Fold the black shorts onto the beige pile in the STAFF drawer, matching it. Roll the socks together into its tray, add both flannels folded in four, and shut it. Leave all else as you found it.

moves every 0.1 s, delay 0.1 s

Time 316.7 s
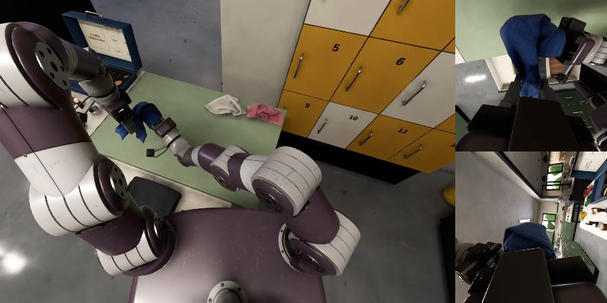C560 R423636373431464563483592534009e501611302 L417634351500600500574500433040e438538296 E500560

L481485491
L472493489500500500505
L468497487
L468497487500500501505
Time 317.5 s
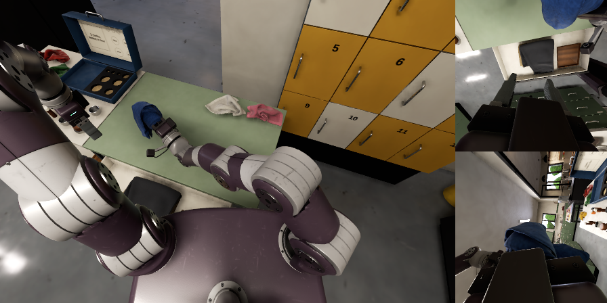C560 R423637373431464563483592534009e501611302 L393628342501600501574500433060e430538292 E500560

L484499493
L486499494
L493500495500500501500
hold
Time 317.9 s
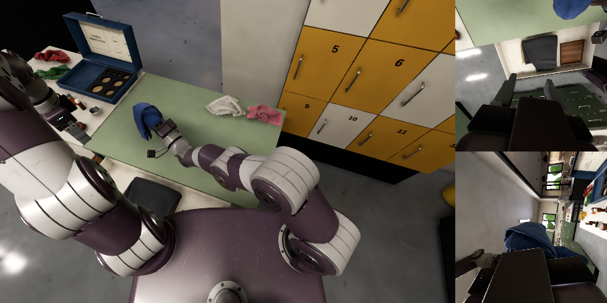C560 R423638373431464563483592534009e501612302 L386629340501600501574500433060e426539292 E500560

hold
hold
hold
hold
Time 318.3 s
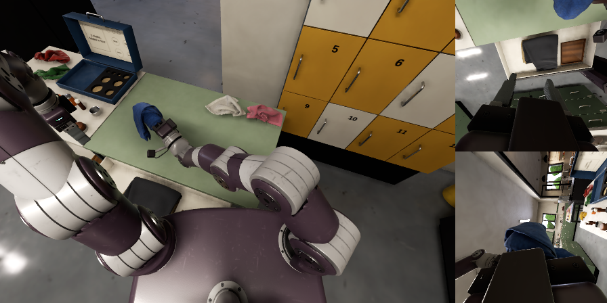C560 R423638373431464563483592534009e501612302 L386629340500600501574500433060e426539292 E500560

hold
hold
hold
hold
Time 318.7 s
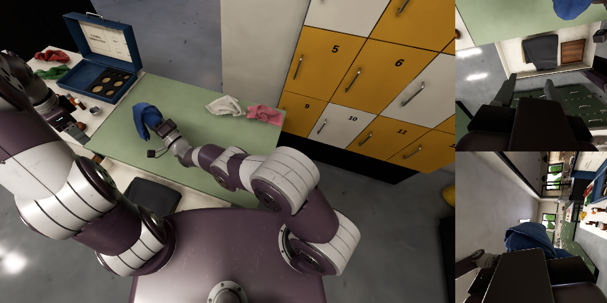C560 R423638373431464563483592534009e501612302 L386630340500600501574500433060e426539292 E500560

hold
hold
hold
hold
